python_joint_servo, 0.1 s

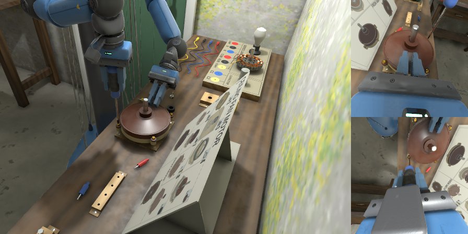R joints -28 4 108 0 -111 -125, 405 -41 996, 0 0 -100, 46 89 0, 30. L joints 2 -26 92 71 -42 87, 371 86 883, 62 -61 -49, -70 -72 0, 13. Torso joints 832. Base. Camera 997 -141 1395, -68 34 -65, 39 92 8
right.servo_j([-0.493, 0.063, 1.883, -0.001, -1.944, -2.175])
right.gripper.move(0.030)
left.servo_j([0.038, -0.448, 1.610, 1.241, -0.731, 1.524])
left.gripper.move(0.013)
torso.move(0.832)
base.move(0.000, 0.000, 0.000)

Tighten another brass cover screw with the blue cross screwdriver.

right.servo_j([-0.493, 0.063, 1.863, -0.001, -1.924, -2.048])
right.gripper.move(0.000)
left.servo_j([0.031, -0.443, 1.601, 1.231, -0.728, 1.533])
